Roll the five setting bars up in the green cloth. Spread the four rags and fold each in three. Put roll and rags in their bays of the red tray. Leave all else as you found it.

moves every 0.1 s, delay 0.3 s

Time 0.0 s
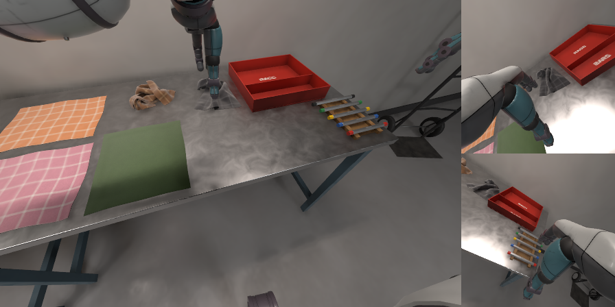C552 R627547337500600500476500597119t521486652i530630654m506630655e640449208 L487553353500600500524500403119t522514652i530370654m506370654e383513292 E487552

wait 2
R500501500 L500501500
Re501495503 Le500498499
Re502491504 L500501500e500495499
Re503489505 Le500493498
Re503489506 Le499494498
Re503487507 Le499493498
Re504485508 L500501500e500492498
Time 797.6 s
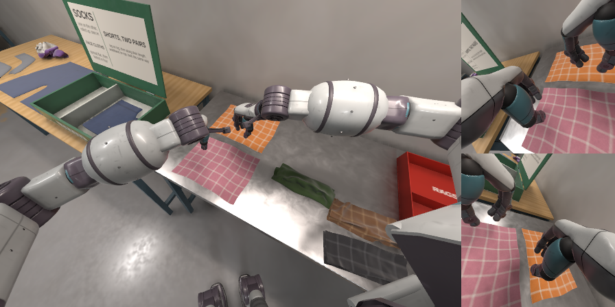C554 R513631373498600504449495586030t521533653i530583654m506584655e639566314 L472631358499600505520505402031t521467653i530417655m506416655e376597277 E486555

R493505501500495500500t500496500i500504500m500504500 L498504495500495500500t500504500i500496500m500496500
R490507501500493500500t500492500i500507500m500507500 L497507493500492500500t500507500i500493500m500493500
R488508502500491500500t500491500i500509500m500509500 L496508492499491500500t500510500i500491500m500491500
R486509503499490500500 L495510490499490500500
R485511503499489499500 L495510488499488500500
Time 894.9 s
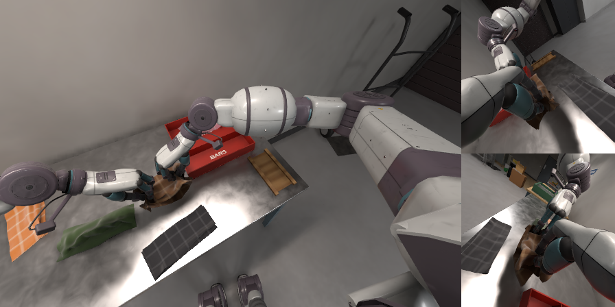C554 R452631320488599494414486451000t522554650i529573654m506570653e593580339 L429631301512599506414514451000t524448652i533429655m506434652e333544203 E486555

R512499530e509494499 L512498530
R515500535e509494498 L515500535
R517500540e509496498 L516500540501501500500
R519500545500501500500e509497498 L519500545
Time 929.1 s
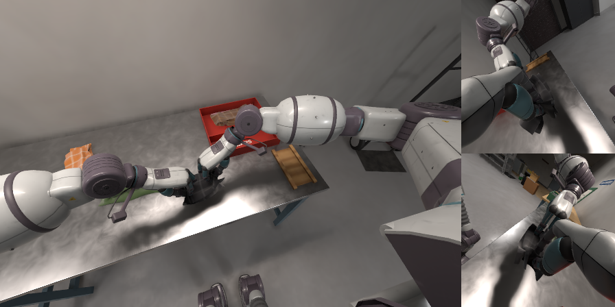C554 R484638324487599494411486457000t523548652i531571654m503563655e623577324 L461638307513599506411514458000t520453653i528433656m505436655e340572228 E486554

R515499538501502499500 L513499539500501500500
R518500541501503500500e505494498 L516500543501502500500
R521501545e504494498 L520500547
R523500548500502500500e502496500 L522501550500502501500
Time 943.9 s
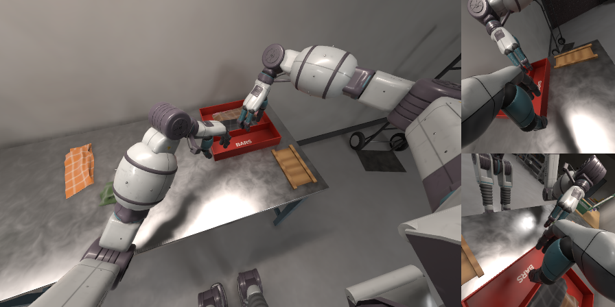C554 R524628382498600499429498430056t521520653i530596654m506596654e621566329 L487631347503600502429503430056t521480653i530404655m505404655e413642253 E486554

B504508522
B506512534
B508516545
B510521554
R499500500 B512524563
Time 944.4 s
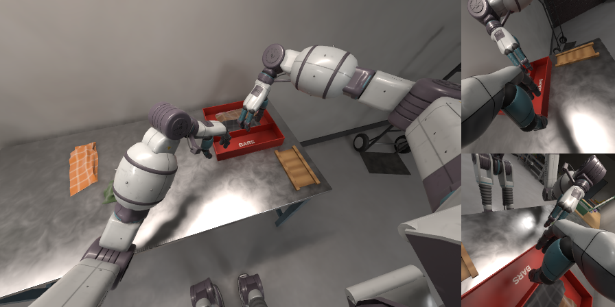C554 R524628382498600499429498430056t521520653i530596654m506596654e618566331 L486631347502600502429503430056t521480653i530404655m505404655e411642252 E486554

B513526570
B513528576
B513530579
B514530581
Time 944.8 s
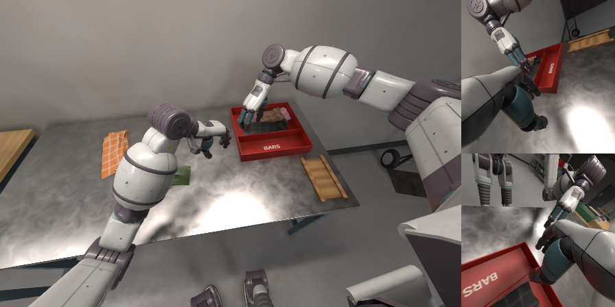C554 R524628382498600499429498430056t521520653i530596654m506596654e620566329 L486631347502600502429503430056t521480653i530404655m505404655e412642253 E486555

B514530581
B513529580
B513528576
B512526570
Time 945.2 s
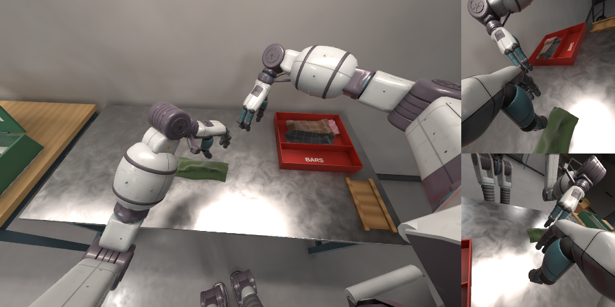C554 R524628382498600499429498430056t521520653i530596654m506596654e615566333 L486631347503600502429503430056t521480653i530404655m505404655e410642250 E486555

B511524563
B510521555
B509517546
B507512535
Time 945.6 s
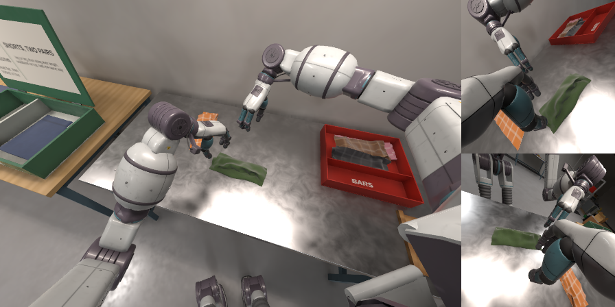C554 R524628382499600499429498430056t521520653i530596654m506596654e621566329 L487631347503600502429504430056t521480653i530404655m505404655e413642253 E486555

B504508524
B502504512
hold
hold
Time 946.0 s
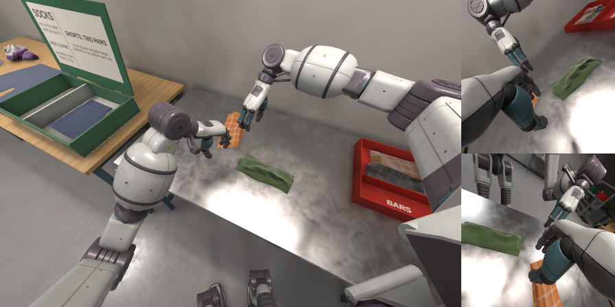C554 R524628382499600499429499430056t521520653i530596654m506596654e622566329 L487631347503600502429504430056t521480653i530404655m505404655e414642253 E486554

hold
hold
hold
hold
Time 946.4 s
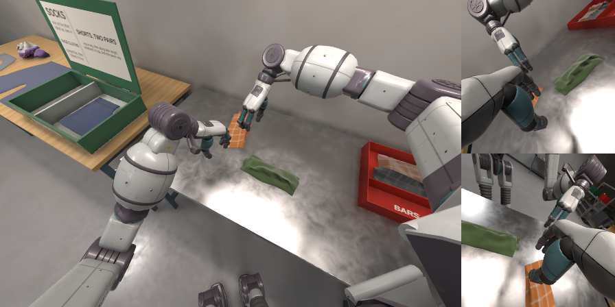C554 R524628382499600499429499430056t521520653i530596654m506596654e621566329 L487631347503600502429504430056t521480653i530404655m505404655e413642253 E486554

hold
hold
R508500506
R516500512500499500500
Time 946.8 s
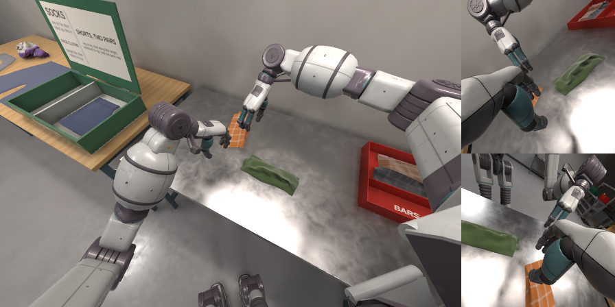C554 R524628382498600499429498430056t521520653i530596654m506596654e621566329 L487631347503600502429503430056t521480653i530404655m505404655e413642253 E486554

R524501518
R529501522500499500500
R533501525500498500500e499495502
R534500526
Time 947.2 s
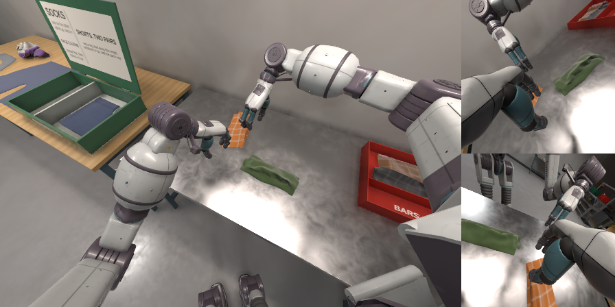C554 R526628384498600499429498430056t521520653i530596654m506596654e621566329 L487631347503600502429503430056t521480653i530404655m505404655e413642253 E486554

R532500525500498499500
R529502523
R523501518500499499500
R518500513
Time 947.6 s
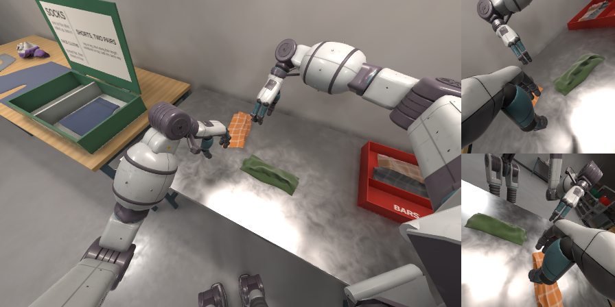C554 R540628395497600499431498428056t521520653i530596654m506596654e621565329 L486631347503600502429503430056t521480653i530404655m505404655e413642253 E486554

R510500507
hold
hold
hold
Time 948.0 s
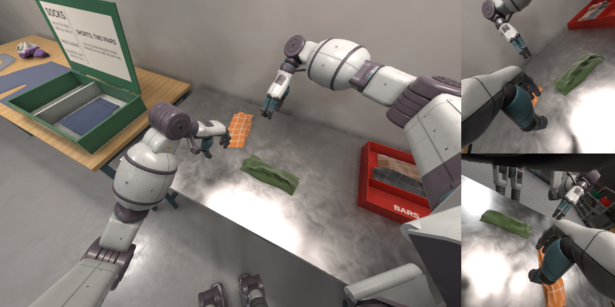C554 R550629402498600498432497427056t521520653i530596654m506596654e620565330 L487631347503600502429503430056t521480653i530404655m505404655e413642253 E486554

hold
hold
R500501501
hold
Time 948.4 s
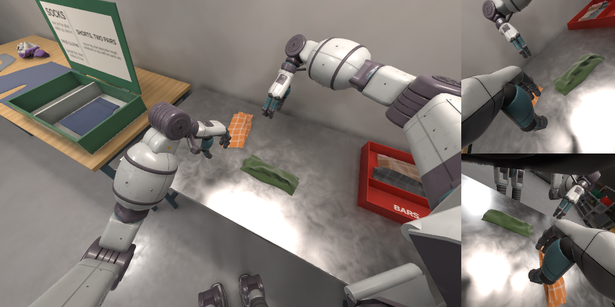C554 R551629403498600499432498427056t521520653i530596654m506596654e619565331 L487631347503600502429503430056t521480653i530404655m505404655e413642253 E486554

hold
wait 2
L501500500
L503499500501502499500
L506499499502504498500e497500500
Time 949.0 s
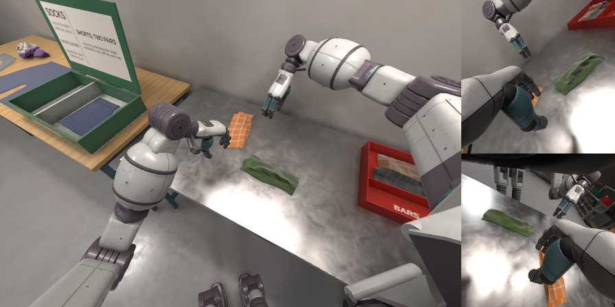C554 R551629403498600499432498427056t521520653i530596654m506596654e619565331 L487631347503600502429503430056t521480653i530404655m505404655e413642253 E486554

L510499498502506497500e495499501
Re500497501 L513498497503507496500e494498501
L517496497504509495500e494497500
R500500500 L520496495504511494500e493497499
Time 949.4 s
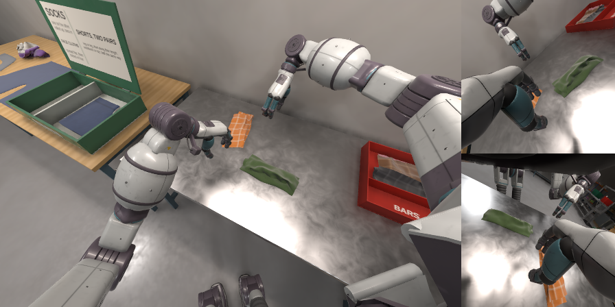C554 R551629403498600499432498427056t521520653i530596654m506596654e619565331 L488630347505600504426506433056t521480653i530404655m505404655e413642253 E486554

L522495493505512492500e491496499
L524494492506513490500e489496498
L526492490506513489500e488496498
L528490489506514487500e488495499
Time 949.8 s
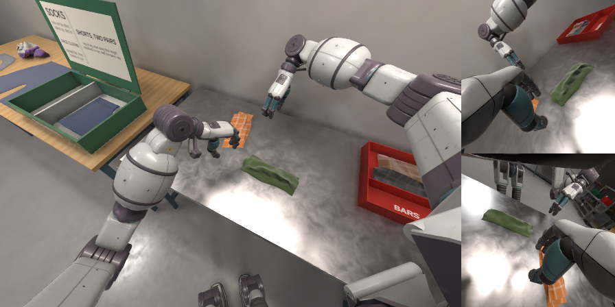C554 R551629403498600499432498427056t521520653i530596654m506596654e619564331 L496629345512599508418515444056t521480653i530404655m505404655e410641253 E486554

L528489487506514486500e487494498
L527487486506513484500e485494497
L526485486506511482500e484494497
L525484486506510481500e484493497
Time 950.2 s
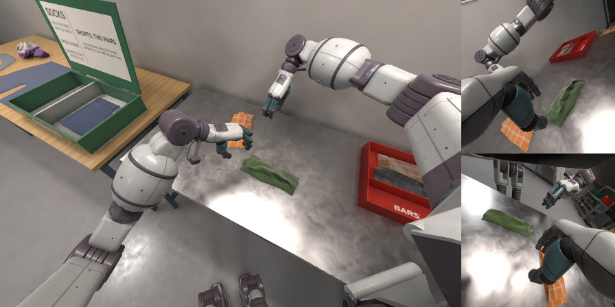C554 R551629403498600499432498427056t521520653i530596654m506596654e619564331 L508625341530595513413532463056t521480653i530404655m505404655e405638253 E486554

L522481488505508480500e484492497
L518479490504506480500e483491497
L514481493503503479500e482491496
L510481498502499479500e481491496
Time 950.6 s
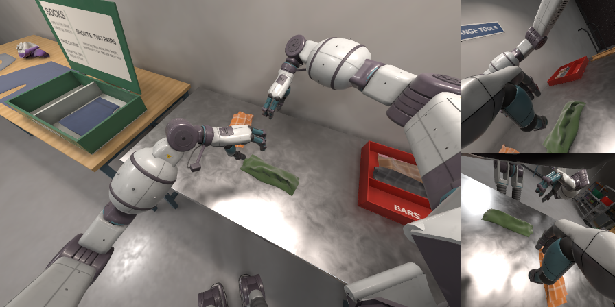C554 R551629403499600499432498427056t521520653i530596654m506596654e619564331 L519619336550585515418552478056t521480653i530404655m505404655e399635253 E486554

L506482504500496479500e482490496
L501483510499493481500e483490497
L496485517497489482500e484489498
L493488524496486484500e486489500
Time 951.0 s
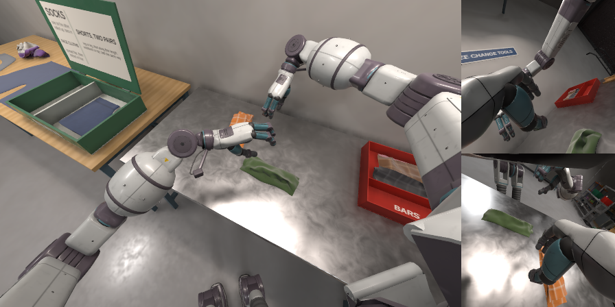C554 R551629403498600499432498427056t521520653i530596654m506596654e619564331 L526610333572567516435574485056t521480653i530404655m505403655e391631252 E486554

L489491531495484487500e488489503
L487492537494483490500e491489507
L486493541493482492500e493487512
L486494545493481494500e495485516
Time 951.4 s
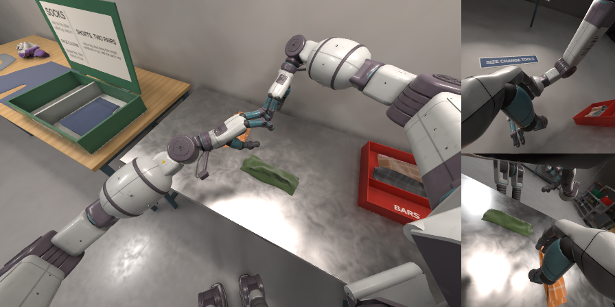C554 R551629403498600499432498427056t521520653i530596654m506596654e619564331 L525602342584546527460588473056t521480653i530404655m505403655e384626252 E486554

L485497546492481497500e497484519
L485500545491481500500e498484521
L486503543489482503500e499482524
L486507539488483505500e500481524
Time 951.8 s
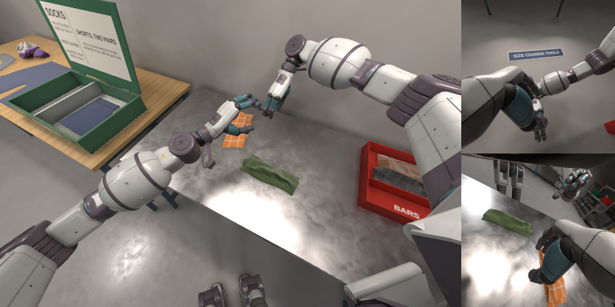C554 R551629403498600499432498427056t521520653i530596654m506596654e619564331 L519599360580541544479588457056t521480653i530404655m505403655e381620257 E486554

L486511535488484507500e500480524
L486516530487486509500e500479523
L486519525485488511500e501479523
L486521519485490512500e501479522
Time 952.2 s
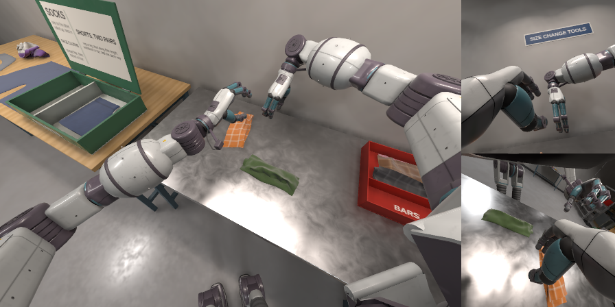C554 R551629403499600499432498427056t521520653i530596654m506596654e619564331 L513600376568550554488580441056t521480653i530404655m505403655e380613266 E486554

L487524513485491513500e501479520
L487523508485493514500e501479519
L487521503484495514500e501478519
L486522499484496514500e501480517
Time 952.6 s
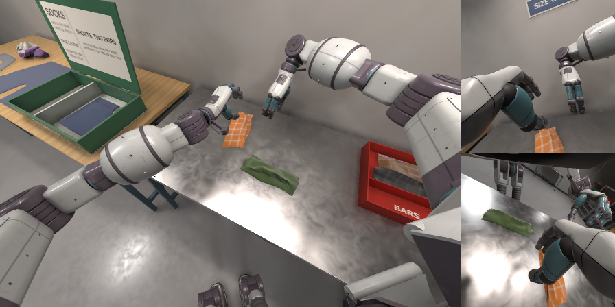C554 R551629403499600499432498427056t521520653i530596654m506596654e619564331 L506611387549571551489563423056t521480653i530404655m505403655e380605275 E486554

L487520496485497514500e501480516
L488516493486499513500e502481515
L489515490486500513500e502482513
L489513489487501512500e502484512
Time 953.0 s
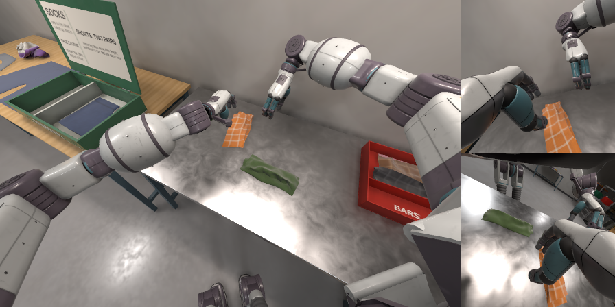C554 R551629403499600499432498427056t521520653i530596654m506596654e619564331 L499621388530588536485542410056t521480653i530404655m505403655e381597282 E486554

L490510490488501510500
L490509489489501509500
L491506490491501508500
L493504491492501507500
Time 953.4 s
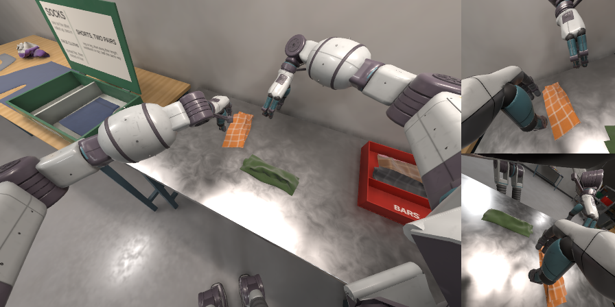C554 R551629403498600499432498427056t521520653i530596654m506596654e619564331 L494627384516597521480524405056t521480653i530404655m505403655e381590287 E486554

L494505492493501505500
L496503494495501504500
L497502496496501503500
hold
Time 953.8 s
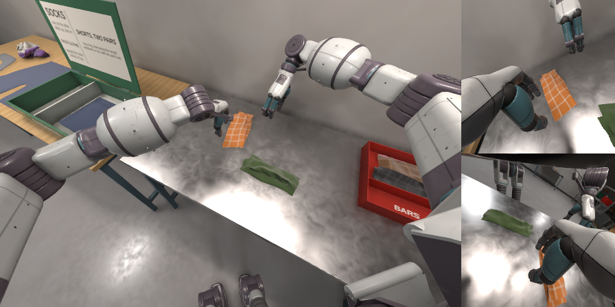C554 R551629403498600499432498427056t521520653i530596654m506596654e619564331 L490630378504600506477507403056t521480653i530404655m505403655e381585290 E486554

hold
L506506503
L512513508500501500500
L518521512
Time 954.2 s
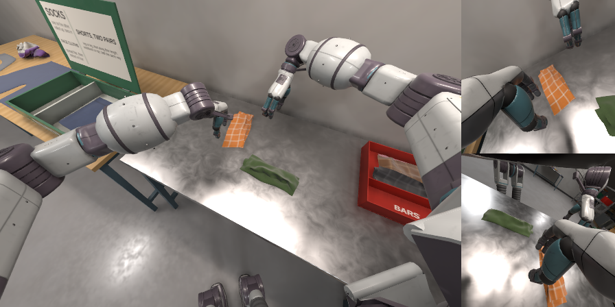C554 R551629403498600499432498427056t521520653i530596654m506596654e619564331 L489631376501600502476502403056t521480653i530404655m505403655e382583291 E486554

L521525516501502500500
L524529517501502500500
L524530518501502500500
L523530517501502500500e526511510
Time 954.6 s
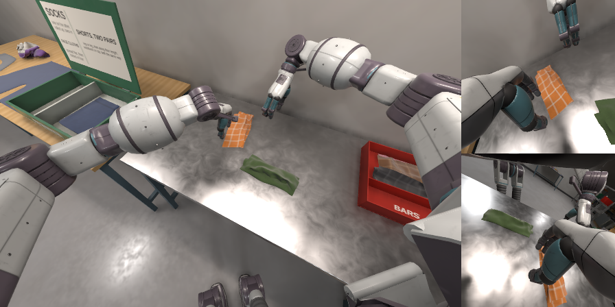C554 R551629403499600499432498427056t521520653i530596654m506596654e619564331 L493636379501600501475501403056t521480653i530404655m505403655e386586294 E486554

L521529515
L517525512501501500500
L512523508
L506519506
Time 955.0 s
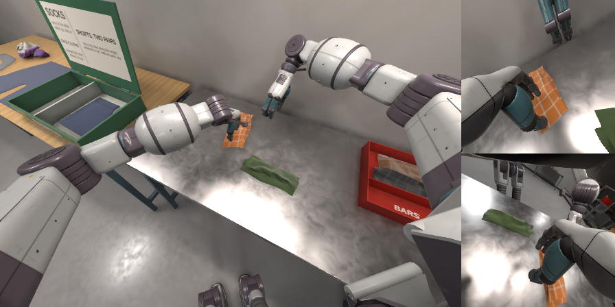C554 R551629403499600499432498427056t521520653i530596654m506596654e619564331 L503648387500600501472501404056t521480653i530404655m505403655e397592298 E486554

L502517503
L500515501
L500513501
L500511501e501502499
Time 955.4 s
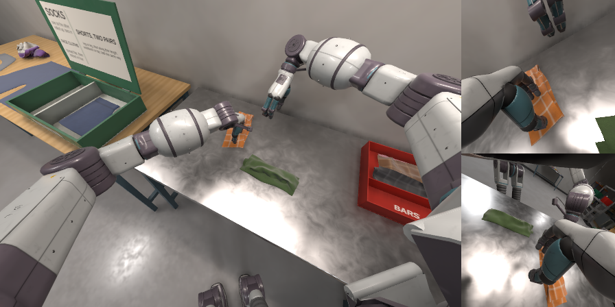C554 R551629403499600499432498427056t521520653i530596654m506596654e619564331 L508658391500600502471502404056t521480653i530404655m505403655e404596299 E486554

L501508500
L501504500
hold
hold
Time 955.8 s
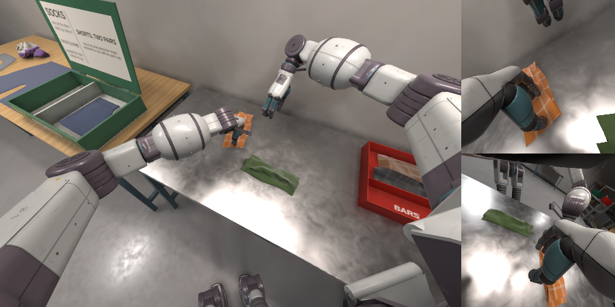C554 R551629403498600499432498427056t521520653i530596654m506596654e619564331 L508664391500600502471502404057t521480653i530404655m505404655e406598299 E486554

Lt501500500
R499500501500499500500
R494502502500498500500 L498503497
R488504503500496500500 L496503494t502500501
R482505503500494500500 L494503491
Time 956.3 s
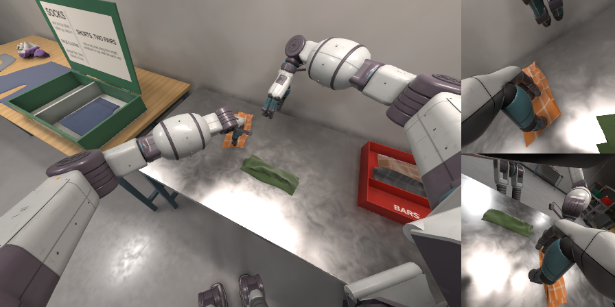C554 R551629403498600499432498427056t521520653i530596654m506596654e619564331 L508664392500600502471502404056t521480653i530404655m505404655e406598299 E486554

R478505504500492499500 L493503489
R475507506500491499500 L491503487
R472508507500491500500 L491503486t500503500
R470509507500490500500 L490504485
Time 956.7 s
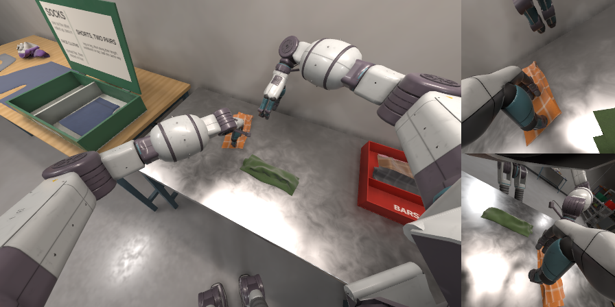C554 R546631404498600499437498422056t521520653i530596654m506596654e615565333 L507664389500600502471502404055t522478653i530404655m505403655e404599298 E486555

R468510507500489500500e465501515 L490503484
R468510506500489500500 L490503484t499504500
R468510507500489500500 L490503485
R468511507501490499500 L491503485e487500491
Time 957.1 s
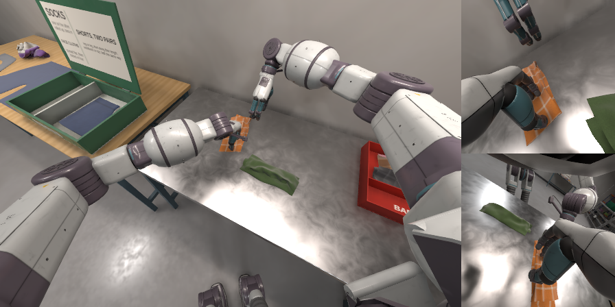C554 R535633407499600498447498415056t521520653i530596654m506596654e602567339 L504664384500600502471502404055t522479653i530404655m505403655e399600294 E486554

R469512506501491499500 L491503486t499503500e487499491
R472512505500492500500 L492503488
R474512505500493500500 L494503490
R478513504501495500500 L495503493
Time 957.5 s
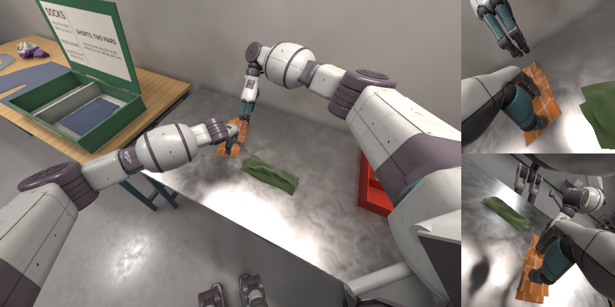C554 R521638409499600498462498407056t521520653i530596654m506596654e586568345 L500664377500600502471502404056t522480653i530404655m505403655e394600290 E486554

R482514503 L496503495
R486516502500499500500
R487518502
R488519502 L500503499
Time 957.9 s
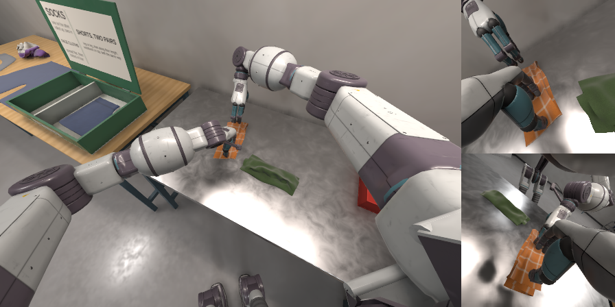C554 R511643411499600498470498405056t521520653i530596654m506596654e572570347 L498664374500600502471502404057t521481653i530404655m505404655e391600288 E486554

R490520501
R492518500
R494514500
R497507501
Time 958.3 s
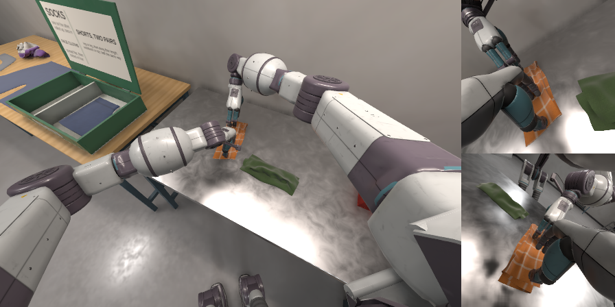C554 R505651412499600498471497404056t521520653i530596654m506596654e563573347 L497664373500600502471502404057t521481653i530404655m505404655e390600288 E486554

Lt500501501
hold
hold
R501503499
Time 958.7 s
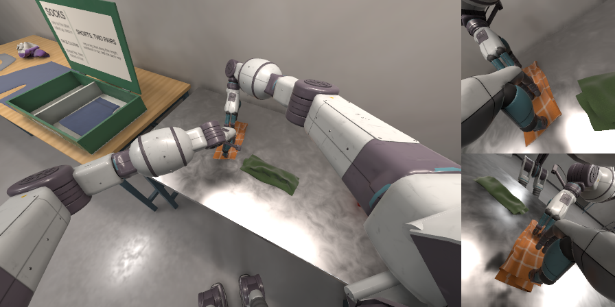C554 R503656412499600498471498404056t521520653i530596654m506596654e558576347 L497664373500600502471502404057t521481653i530404655m505404655e390600288 E486554

R500507499e501499500
R500510498e500501500
R499510498 Lt501502500
R500511497
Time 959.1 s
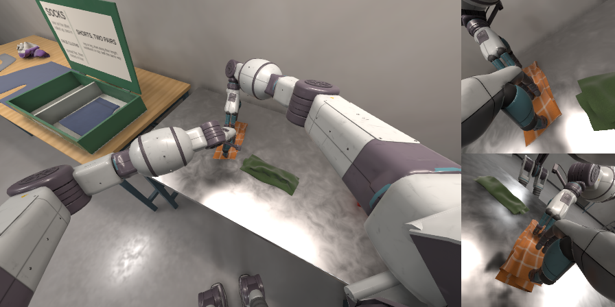C554 R503656412499600498471498404056t521520653i530596654m506596654e558576347 L497664373500600502471502404056t521480654i530404655m505404655e390600288 E486554

R500510498
R500510499
R500509500 Lt501502500
R500508500
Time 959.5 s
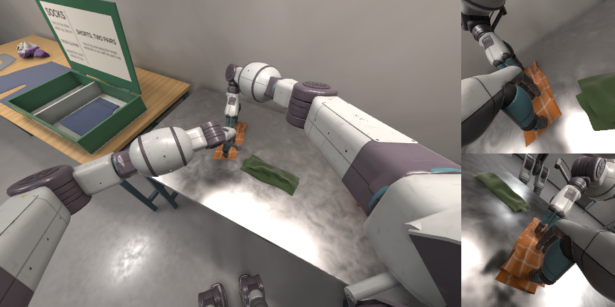C554 R503660410499600498471498404056t521520653i530596654m506596654e558577346 L497664373500600502471502404056t521480654i530404655m505404655e390600288 E486554

R500506501
R500506500
hold
hold
